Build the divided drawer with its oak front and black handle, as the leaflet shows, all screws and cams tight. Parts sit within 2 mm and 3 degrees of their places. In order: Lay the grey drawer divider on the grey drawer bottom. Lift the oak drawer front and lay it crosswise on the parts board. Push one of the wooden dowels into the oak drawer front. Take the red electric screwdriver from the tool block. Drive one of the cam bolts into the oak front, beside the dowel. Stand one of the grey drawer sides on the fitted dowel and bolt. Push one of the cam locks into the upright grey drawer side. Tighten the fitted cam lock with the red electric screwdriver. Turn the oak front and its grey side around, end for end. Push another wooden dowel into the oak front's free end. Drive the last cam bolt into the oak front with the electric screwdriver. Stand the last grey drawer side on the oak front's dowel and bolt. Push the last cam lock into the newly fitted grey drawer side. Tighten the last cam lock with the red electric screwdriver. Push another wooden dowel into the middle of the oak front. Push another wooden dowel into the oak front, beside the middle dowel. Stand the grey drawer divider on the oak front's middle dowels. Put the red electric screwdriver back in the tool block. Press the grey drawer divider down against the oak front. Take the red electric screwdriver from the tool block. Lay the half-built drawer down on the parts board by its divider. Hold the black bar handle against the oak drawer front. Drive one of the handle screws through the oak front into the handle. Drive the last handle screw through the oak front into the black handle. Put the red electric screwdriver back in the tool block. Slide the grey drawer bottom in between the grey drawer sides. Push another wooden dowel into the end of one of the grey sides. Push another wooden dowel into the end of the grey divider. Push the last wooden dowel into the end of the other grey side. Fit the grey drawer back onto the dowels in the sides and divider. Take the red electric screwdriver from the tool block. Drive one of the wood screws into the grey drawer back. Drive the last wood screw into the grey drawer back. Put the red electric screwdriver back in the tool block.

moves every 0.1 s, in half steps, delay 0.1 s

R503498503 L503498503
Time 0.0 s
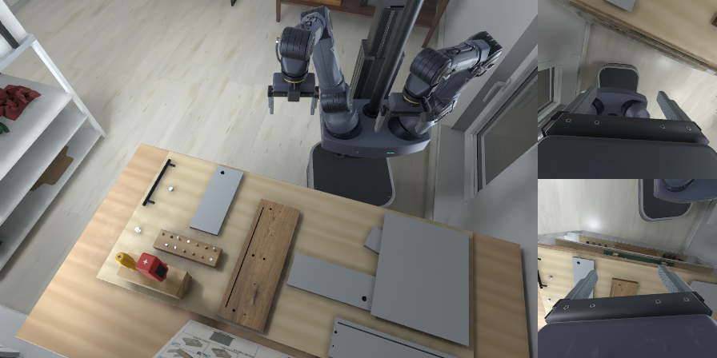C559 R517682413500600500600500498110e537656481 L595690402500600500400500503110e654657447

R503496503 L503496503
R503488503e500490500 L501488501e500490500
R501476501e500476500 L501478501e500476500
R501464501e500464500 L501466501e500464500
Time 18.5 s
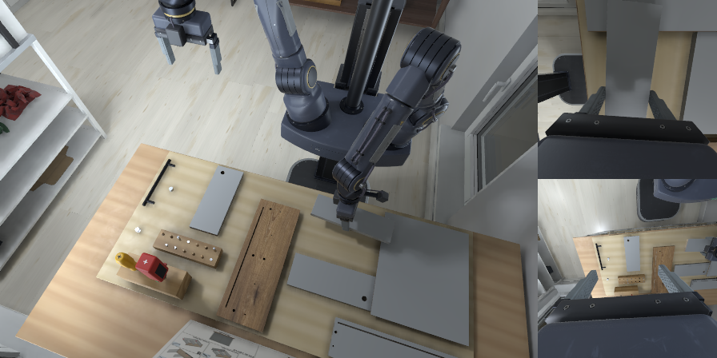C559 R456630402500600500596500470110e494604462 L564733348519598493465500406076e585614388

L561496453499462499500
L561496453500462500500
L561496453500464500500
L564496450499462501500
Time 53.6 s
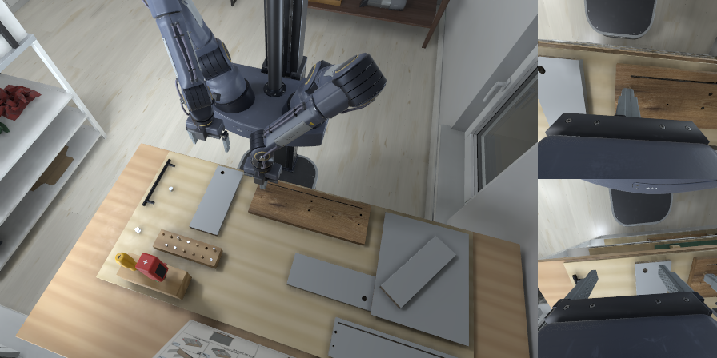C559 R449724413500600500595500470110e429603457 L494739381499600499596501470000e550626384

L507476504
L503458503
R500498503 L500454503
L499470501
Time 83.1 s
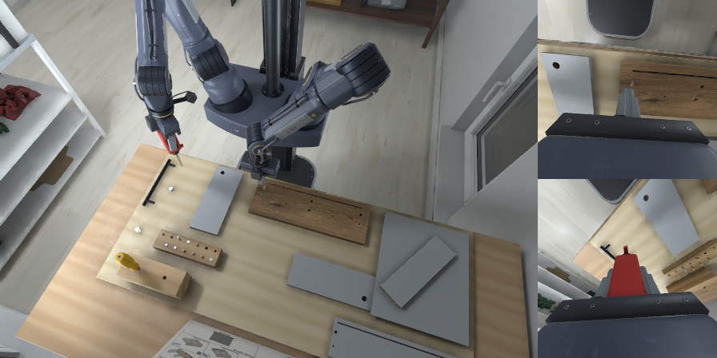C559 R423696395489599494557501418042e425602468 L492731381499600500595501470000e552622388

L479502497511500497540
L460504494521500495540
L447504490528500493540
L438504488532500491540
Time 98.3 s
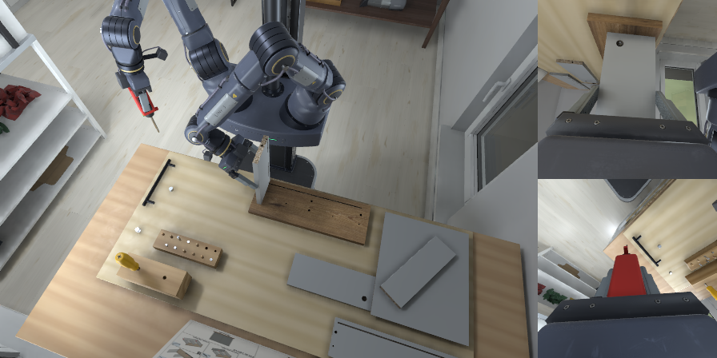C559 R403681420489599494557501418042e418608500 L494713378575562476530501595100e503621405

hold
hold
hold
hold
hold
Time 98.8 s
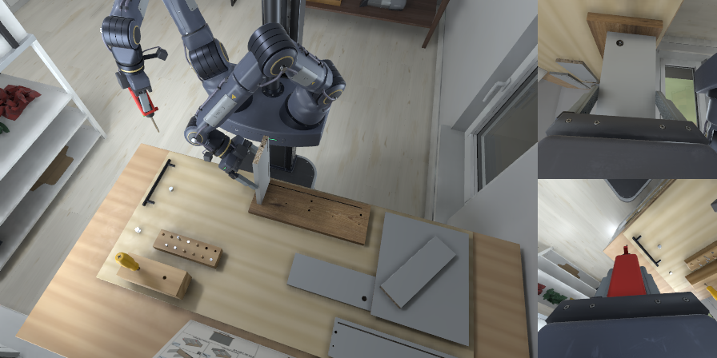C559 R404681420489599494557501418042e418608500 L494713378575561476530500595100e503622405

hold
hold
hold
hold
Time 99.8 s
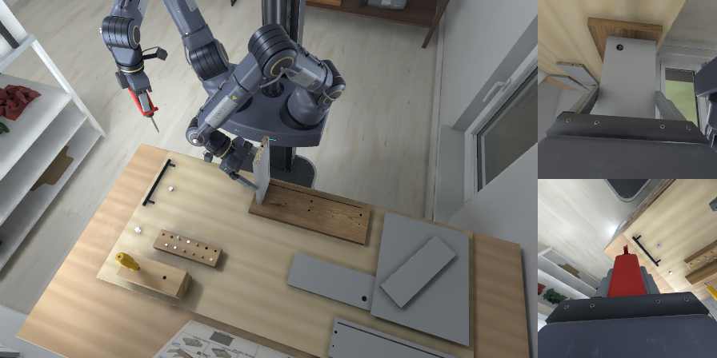C559 R403681420489599494557501418042e418608500 L494715378574563476530501595100e503622404

hold
hold
hold
hold
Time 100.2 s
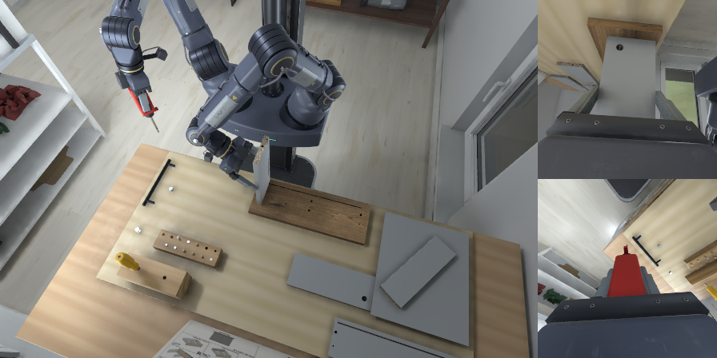C559 R403681420489599494557501418042e418608500 L494715378574563476530501595100e503621404

hold
L504504501503498503510
hold
hold
hold
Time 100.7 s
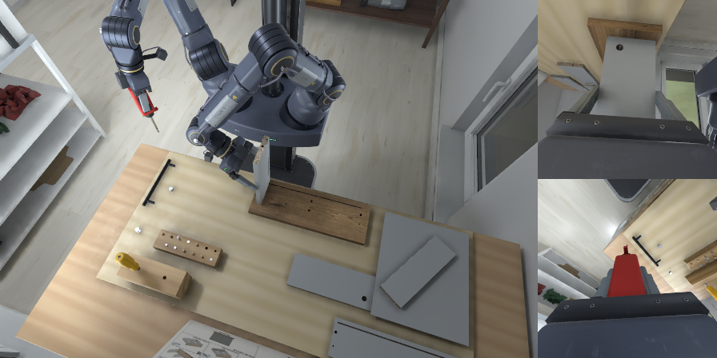C559 R403681420489599494557501418042e418608500 L494715378573563476531501595100e503621404

hold
hold
hold
hold
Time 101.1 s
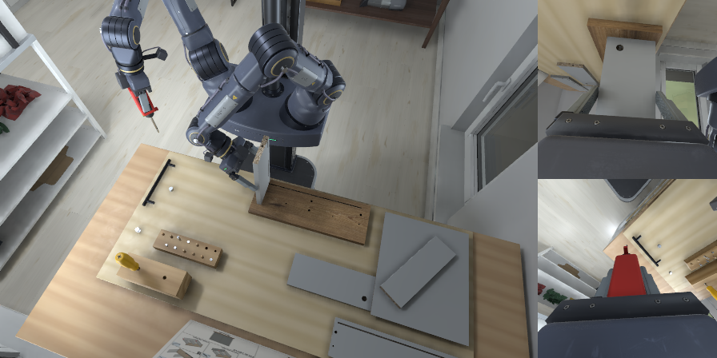C559 R403681420489599494557501418042e418608500 L494716378573564476530501595109e503621404

hold
hold
hold
L495494503
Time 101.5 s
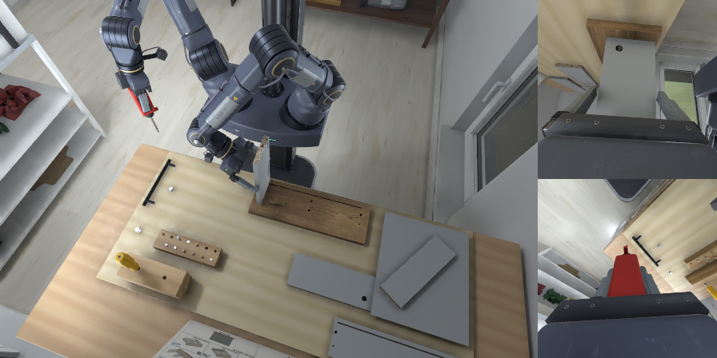C559 R403681420489599494557501418042e418608500 L494716378573564477530500596110e504621404

L486486506
L472476510
L461470511500498503460
L452478511501496511460
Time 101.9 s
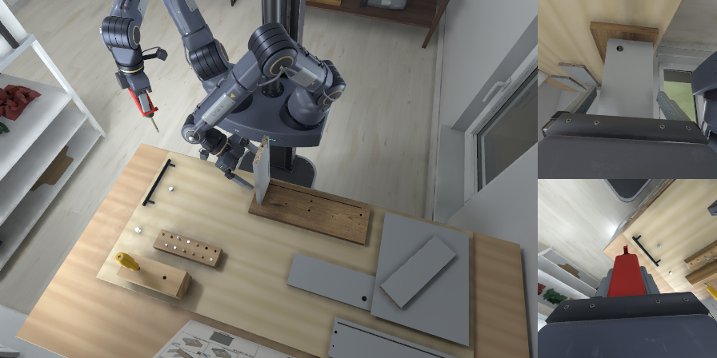C559 R403681420489599494557501418042e418608500 L490713379573565477529500596110e503621405

L450492509498494520460
L449510506499492528500
L446520503498492536460
L445524502498490538460
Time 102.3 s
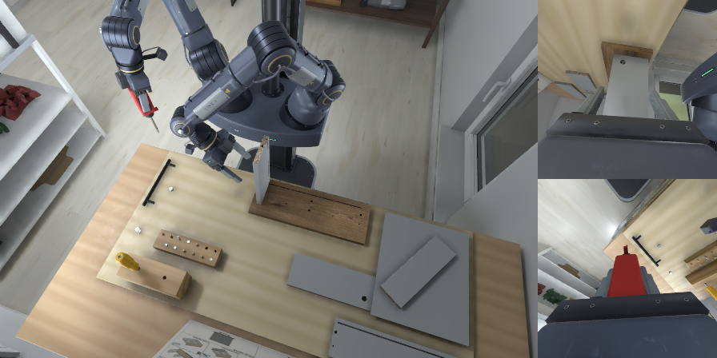C559 R403681420489599494557501418042e418608500 L479712381563575481524504597075e502621406

L445524502498490538460
L445524502498490538500
L445524502498490538500
L444524503499488540500
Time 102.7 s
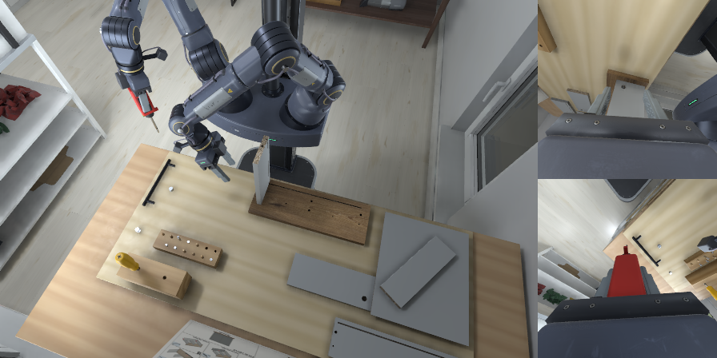C559 R403681420489599494557501418042e418608500 L467717381542589484515511598051e505620405

L445522502499488540500
L445520502499490537500
L443520500498490538500
L443520500498490538500
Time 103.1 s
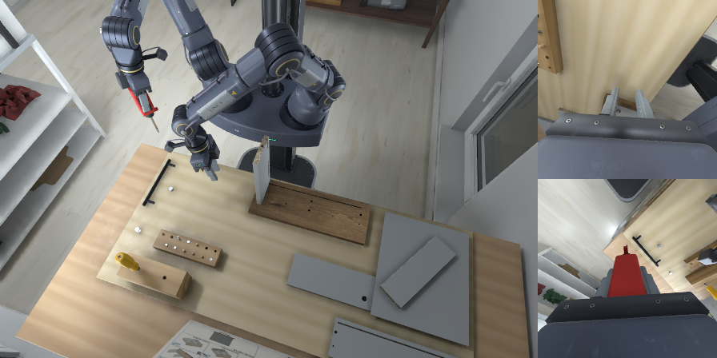C559 R403681420489599494557501418042e418608500 L454722382518597486504513599030e507620403

L443518500498490538500
L443518500498490538500
L443518500498490538500
L443518500498490538500
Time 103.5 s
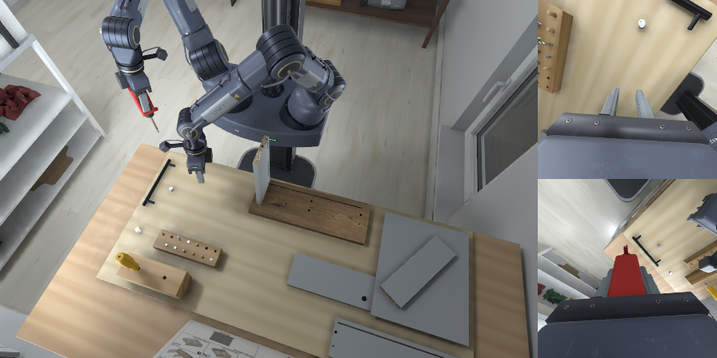C559 R403681420489599494557501418042e418608500 L442726382492599486493513599030e508620402

L446516500498490538500
L446516500499490537500
L443516500498490538500
L443516500498490538500
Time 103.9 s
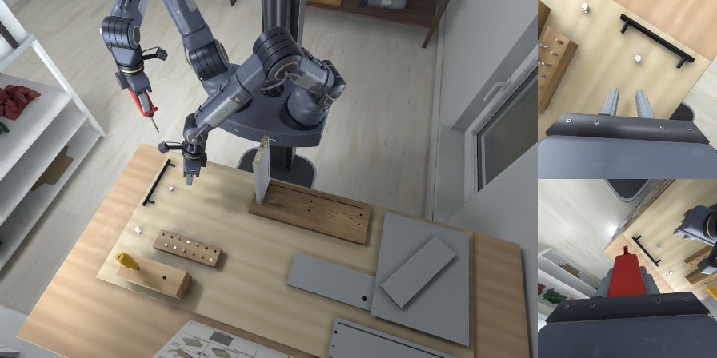C559 R403681420489599494557501418042e418608500 L430730382467593484482510598030e506622402

L446514500498490538500
L445514499498490538500
L446514500498490536500
L452516500498490533500
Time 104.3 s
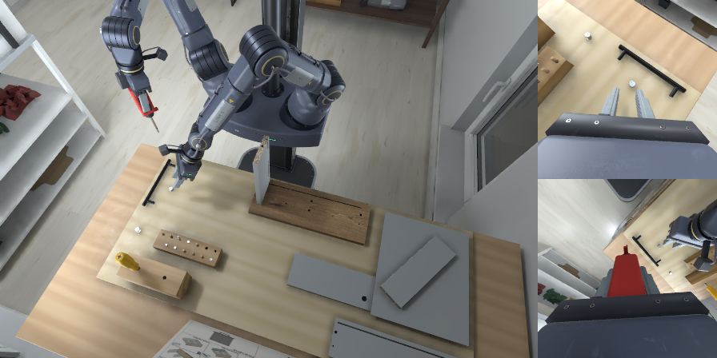C559 R403681420489599494557501418042e418608500 L417734382445581481473504596030e498624407

L463518499497492527500
L479524500498496517500
L493528499499498510500
L500520500
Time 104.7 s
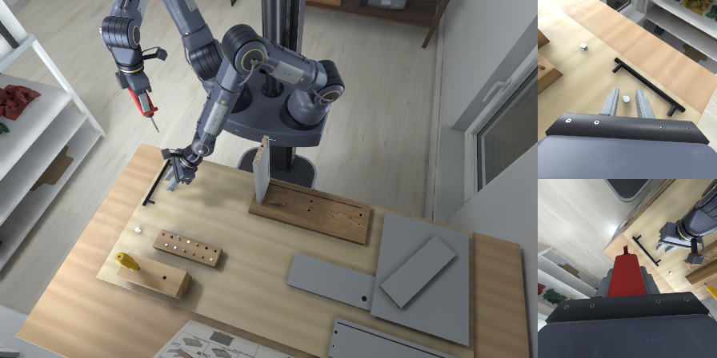C559 R403681420489599494557501418042e418608500 L410738382434571478468500595030e486629416

hold
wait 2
L503498500
hold
hold
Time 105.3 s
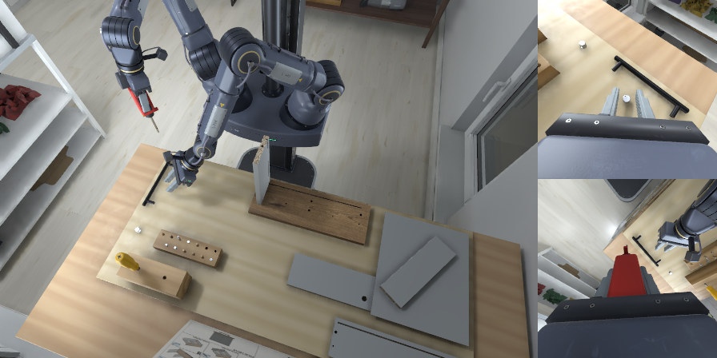C559 R403681420489599494557501418042e418608500 L410740382433571478468500595030e483631417

hold
L500508500
L500518500
L500522500
L500520500
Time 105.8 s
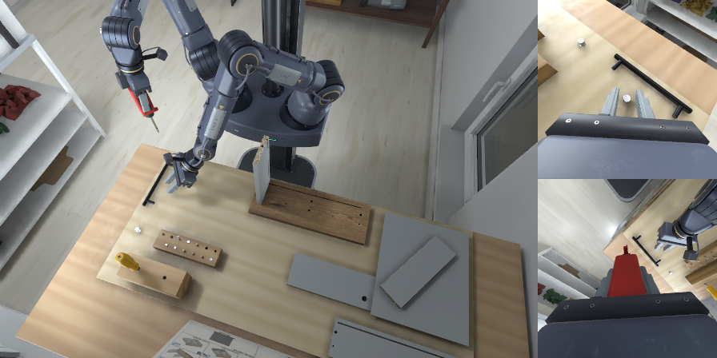C559 R403681420489599494557501418042e418608500 L410743382433571478468500595030e482633416

L501512501
L503504500
hold
hold
L501498501500500500470
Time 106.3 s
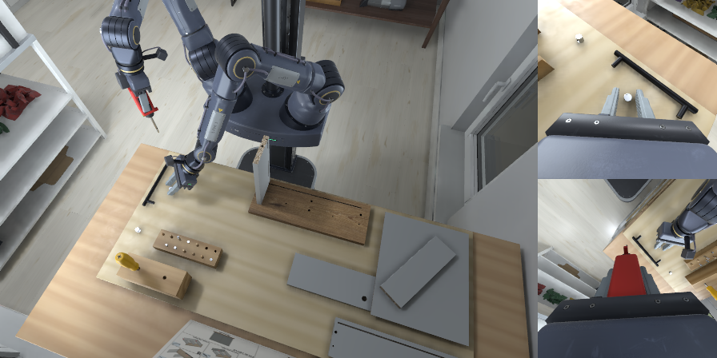C559 R403681420489599494557501418042e418608500 L410746382433571478468500595030e481635416

hold
hold
hold
hold
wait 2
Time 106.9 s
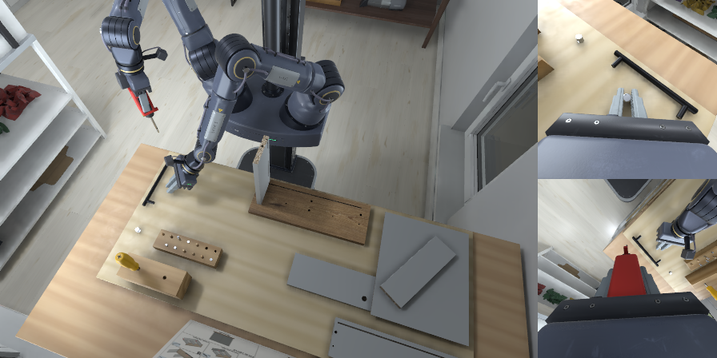C559 R403681420489599494557501418042e418608500 L410745382433571478468500595013e481635416

hold
L501476501
L503456503500500497500
L510454504501504493500
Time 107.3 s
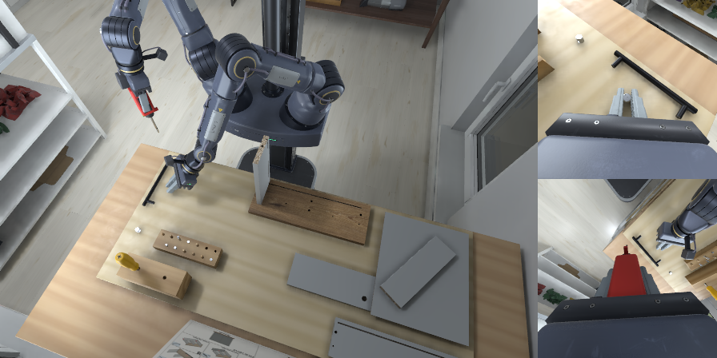C559 R403681420489599494557501418042e418608500 L410744382433571478468500595013e481634416

L519470503502506486500
L533488502504510477500
L544500505505512470500
L554504503505514467500
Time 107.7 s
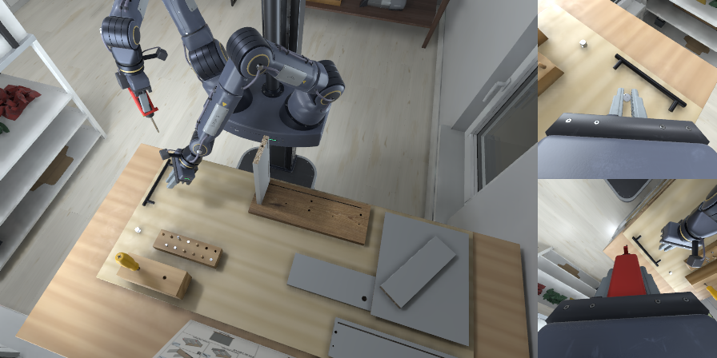C559 R403681420489599494557501418042e418608500 L413738382440577481472502596013e491628410

L558502504505514464500
L558502504505514464500
L557502505505514464500
L558502504506514466500
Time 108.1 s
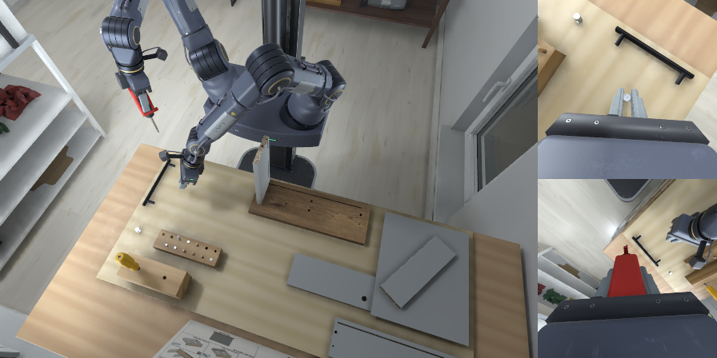C559 R403681419489599494557501418042e418608500 L425739382459591488482505598013e502629396

L560502505506514466500e521512473
L561502504505514464500e512512481
L561502504505514464500
L560502502506514466500
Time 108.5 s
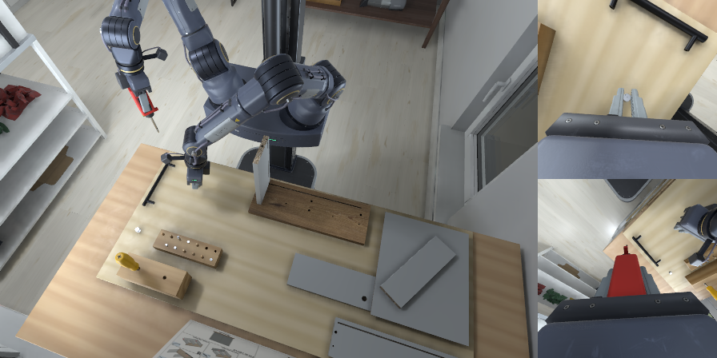C559 R403681420489599494557501418042e418608500 L437739382482598494494505600013e507631391

L560502502506514466500
L558500501506516466500
L557500500506516466500
L555500498506514466500
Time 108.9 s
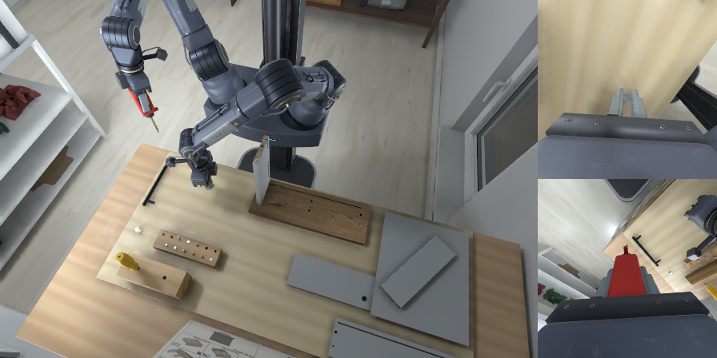C559 R403681420489599494557501418042e418608500 L448740382507600499505501600013e506633389

L555498498505514464500
L554498497505514464500
L554498497506514466500
L551498497506514466500
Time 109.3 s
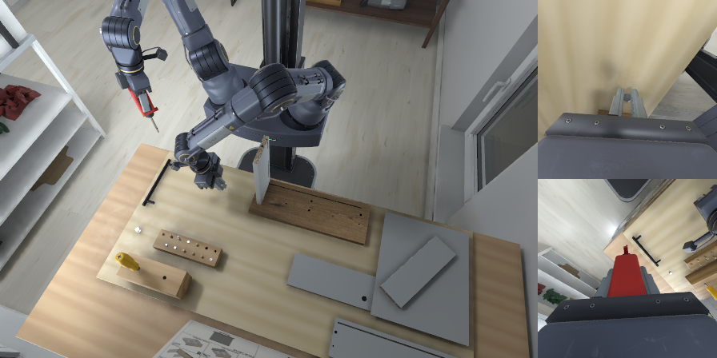C559 R403681420489599494557501418042e418608500 L459740381531595501515495599013e502636389

L549498496506516466500
L548498494506516466500
L546498493506514466500
L545500492505514467500
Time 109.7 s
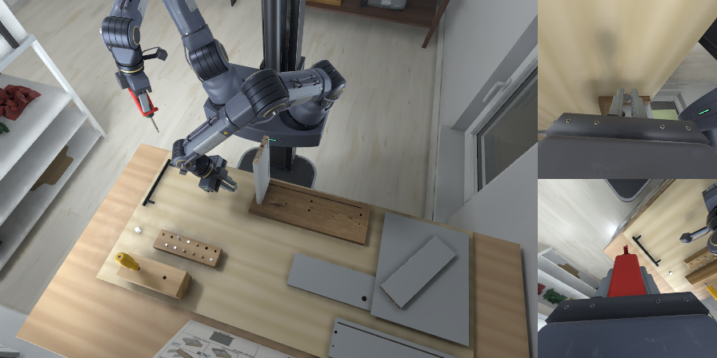C559 R403681420489599494557501418042e418608500 L469739380554584500523485596013e498640389

L545502492505514467500
L544500493504510474500
L542500492503506484500
L541500491501504493500
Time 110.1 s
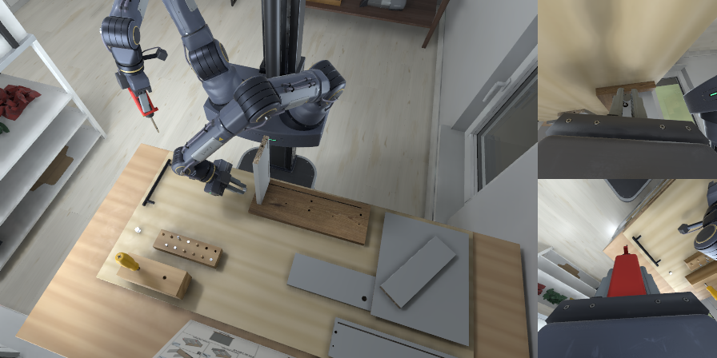C559 R403681420489599494557501418042e418608500 L478740378571570497527476593013e493645390

L536500492
L522498496
L510498498
hold
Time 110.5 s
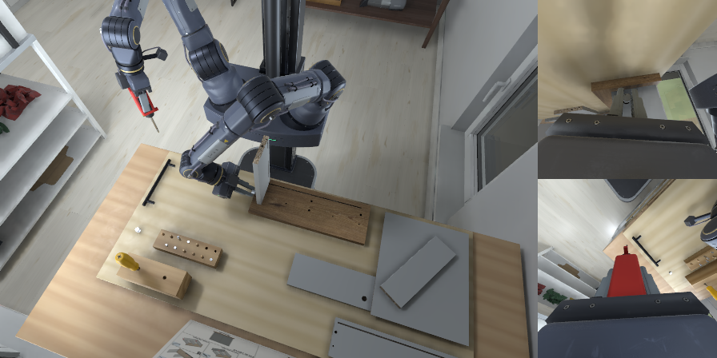C559 R403681420489599494557501418042e418608500 L485740376573568496528475593013e495644388

hold
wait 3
L507500501
L511498499
L514498499
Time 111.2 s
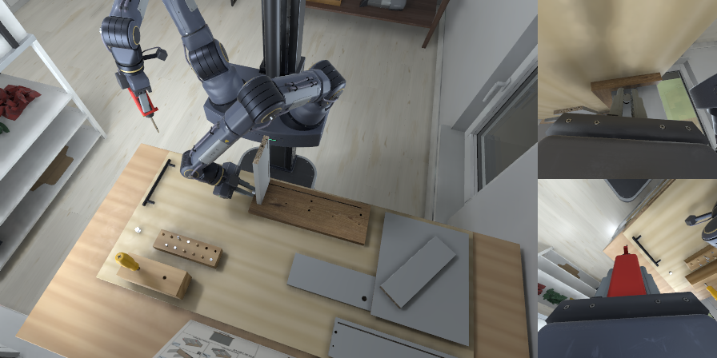C559 R403681420489599494557501418042e418608500 L485740375573568496528475593013e496644388

L513498498
hold
L504498501
hold
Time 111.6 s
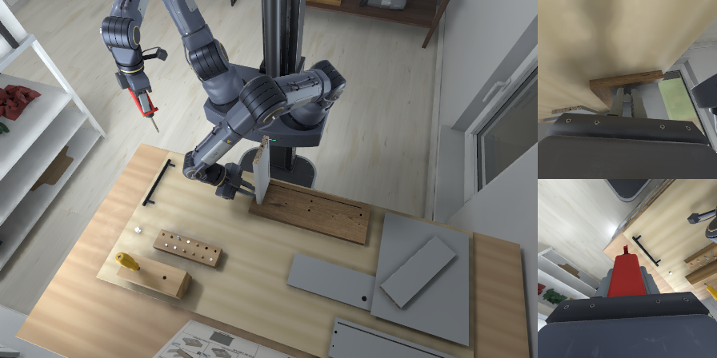C559 R403681420489599494557501418042e418608500 L487740375573568496528475593013e497643388

hold
L503498500
L506498500
L507498498
L508500500
L508500500
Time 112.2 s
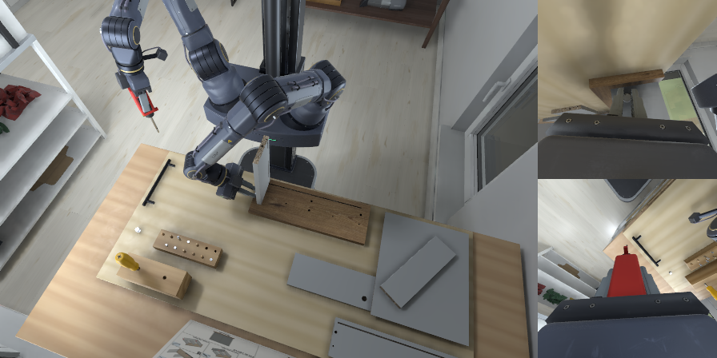C559 R403681420489599494557501418042e418608500 L488740374573568496528475593013e497642388

L508500500
hold
L506498500
hold
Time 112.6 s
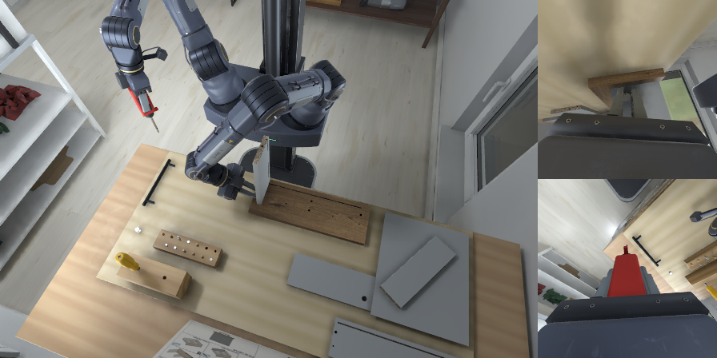C559 R403681420489599494557501418042e418608500 L489739374573568496529475593013e498642388

hold
hold
hold
hold
L501502501501500501512
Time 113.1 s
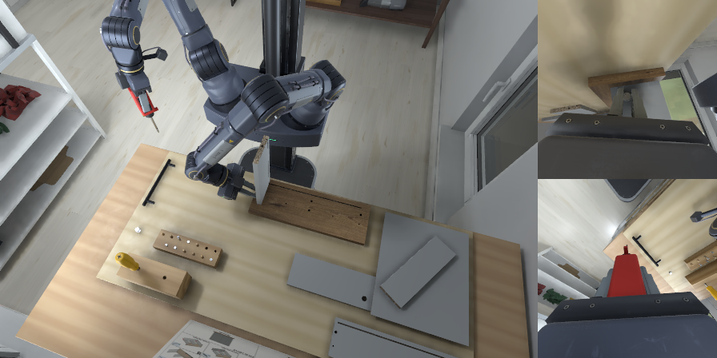C559 R403681420489599494557501418042e418608500 L489739374573568496528475593013e498642388

hold
hold
hold
hold
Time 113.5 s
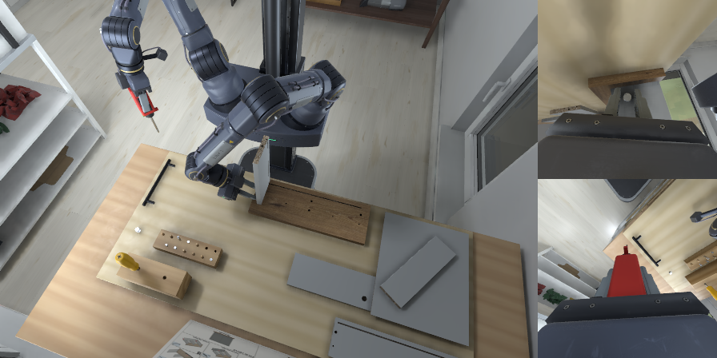C559 R403681420489599494557501418042e418608500 L489740374573568497528475593025e498642387

hold
hold
hold
L495498503
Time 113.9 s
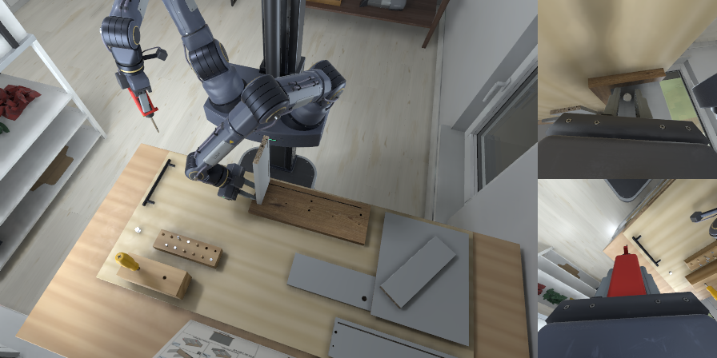C559 R403681420489599494557501418042e418608500 L489740374573568497528475593025e498642387

L488498505
L488498505
hold
hold
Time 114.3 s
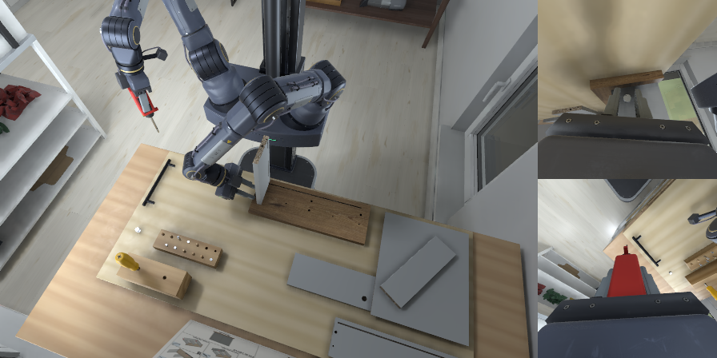C559 R403681420489599494557501418042e418608500 L486740375573568497528475593025e497643388

hold
L504498501500500500476
hold
hold
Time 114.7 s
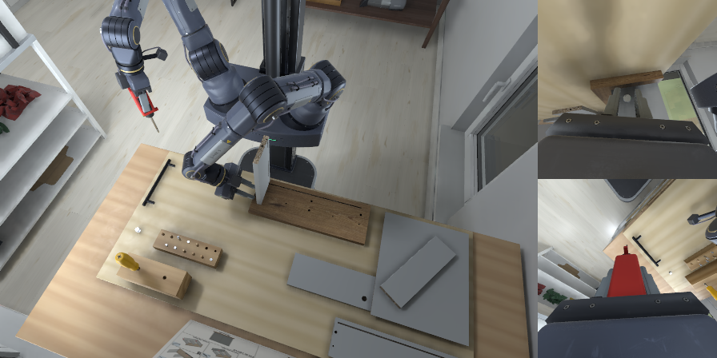C559 R403681420489599494557501418042e418608500 L486740375573568497528475593025e497643388

hold
hold
hold
hold
